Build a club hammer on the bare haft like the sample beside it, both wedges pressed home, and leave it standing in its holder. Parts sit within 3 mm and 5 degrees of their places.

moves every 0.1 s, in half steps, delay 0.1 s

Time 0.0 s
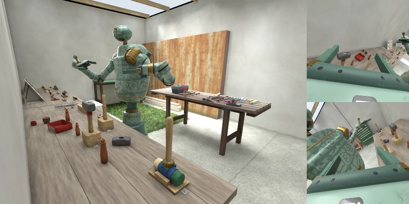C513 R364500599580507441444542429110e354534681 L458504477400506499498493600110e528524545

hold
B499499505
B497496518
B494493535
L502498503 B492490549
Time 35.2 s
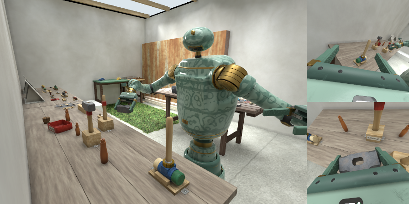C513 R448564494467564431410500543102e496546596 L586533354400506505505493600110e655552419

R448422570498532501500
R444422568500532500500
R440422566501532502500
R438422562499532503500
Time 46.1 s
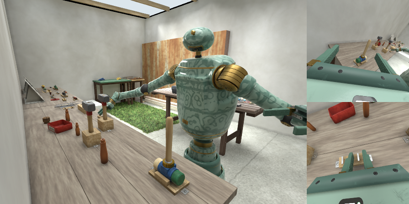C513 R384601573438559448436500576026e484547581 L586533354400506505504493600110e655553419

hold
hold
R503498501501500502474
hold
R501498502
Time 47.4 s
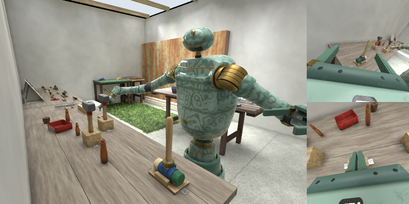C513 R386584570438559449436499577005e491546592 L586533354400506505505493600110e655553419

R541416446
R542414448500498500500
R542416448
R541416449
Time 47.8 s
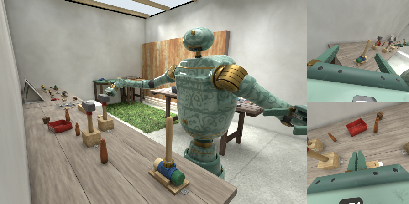C513 R396564557438559449436499577005e500536604 L586533354400506505504493600110e655553419

R541416449
R541416446e504464514
R545420444
R547426440
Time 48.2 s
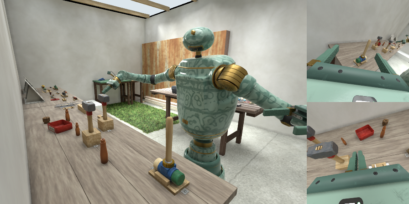C513 R405546545438559448436499577005e501528608 L586533354400506505504493600110e655552419

R551434435
R553444431
R557464426
R557486426
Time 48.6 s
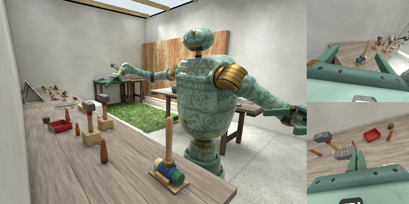C513 R416535530438559448436499577005e499525607 L586533354400506505504493600110e655552419

R545502441
R530512461
R516510480
hold
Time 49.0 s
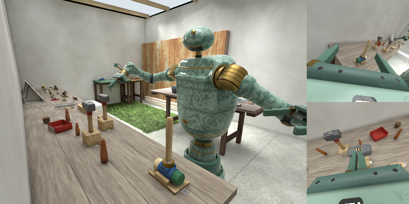C513 R423536521438558448436500577005e497528605 L586533354400506505504493600110e655552419

hold
hold
R489500491
R474500479
R463502469
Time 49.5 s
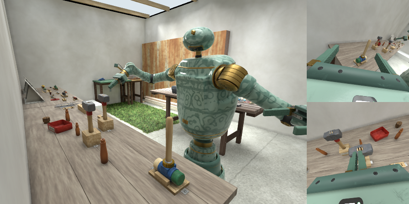C513 R423536520438559448436500577005e496529604 L586533354400506505504493600110e655552419

R461504466
R470510472500500500500
R481514482
R490508492
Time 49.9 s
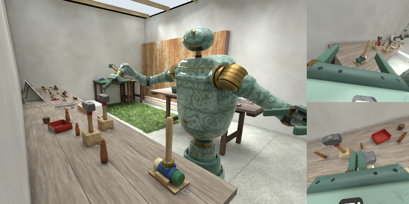C513 R414538513438559448436500576005e488535594 L586533354400506505504493600110e655552419

R496502498
hold
hold
R501502502
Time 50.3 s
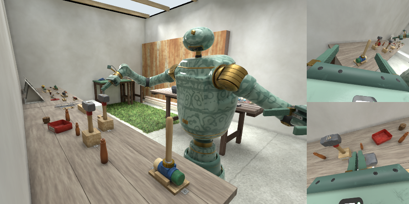C513 R413539512438559448436500577005e487535594 L586533354400506505504493600110e655552419

R501504502
R501508502
R501510502
R500510500
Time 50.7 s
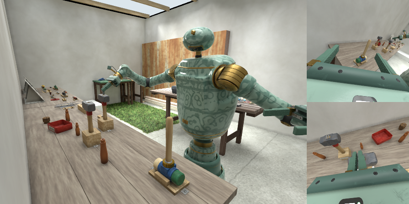C513 R414540513438559448436500576005e488536594 L586533354400506505504493600110e655552419

R500508500
hold
hold
hold
R500508500
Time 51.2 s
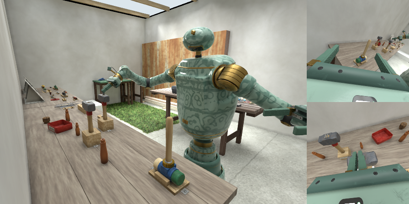C513 R413542513438559448436500576005e488536594 L586533354400506505504493600110e655552419

R500516500
R500520500
R501518502
hold
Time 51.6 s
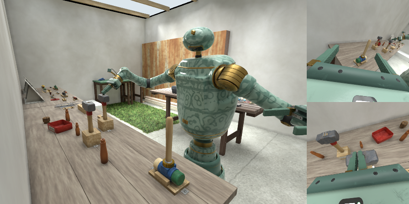C513 R413545513438559448436500576005e489537594 L586533354400506505504493600110e655552419

R500502500500500500510
R500500500500500500509
hold
hold
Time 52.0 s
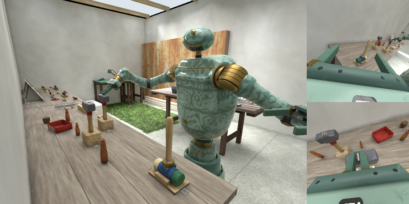C513 R413546513438558448436500576014e490538595 L586533354400506505504493600110e655552419

hold
R500492500
R498484501
R493486507
R487494513
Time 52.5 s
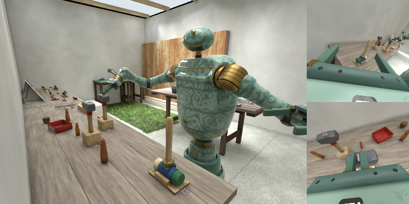C513 R413544513438559448436500576014e489537595 L586533354400506505504493600110e655552419

R489502509
R495508503
R500516500
R503522498
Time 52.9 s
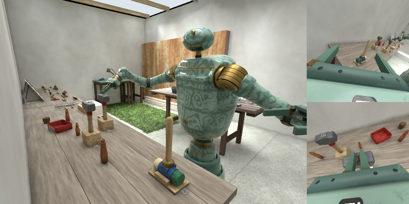C513 R411544515438559448435500576014e489537595 L586533354400506505504493600110e655552419

R506528498
R506534501
hold
R500534500
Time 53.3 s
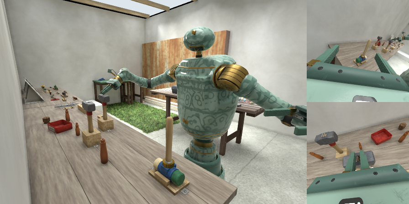C513 R412545515436556447436500576014e491538596 L587534354400506505505493600110e655552419

hold
hold
R499516503
R502500511
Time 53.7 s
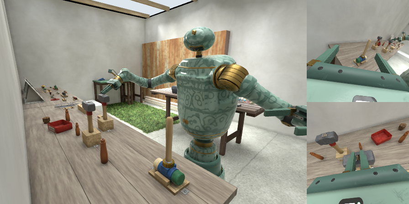C513 R413545515436555446436500576014e491538596 L587534354400506505504493600110e655552419

R509504532
R519518554
R524544568
R521572575e561468556
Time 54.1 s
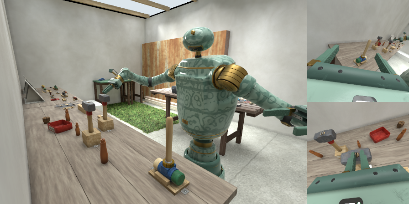C513 R414545520437557447435500576014e495534601 L586534354400506505504493600110e655552419

R510578573502500499500
R502576568
R489572567502500499500
R473572568502500499512
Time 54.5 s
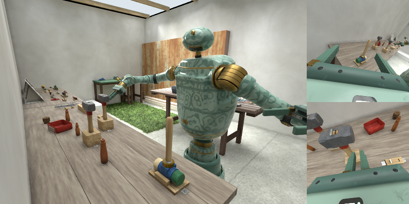C513 R417561536438559448435500576014e507527611 L586533354400506505505493600110e655552419

R459570565502502499500
R450566562
R443564559
R439562557
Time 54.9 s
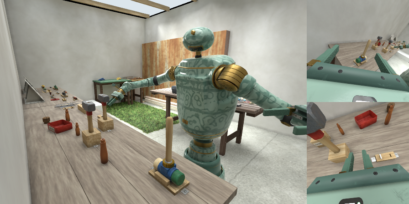C513 R409576550438559448436500577026e507533610 L586533354400506505505493600110e655552419

R439560553502500499500
R443558545
R458556528
R473552513
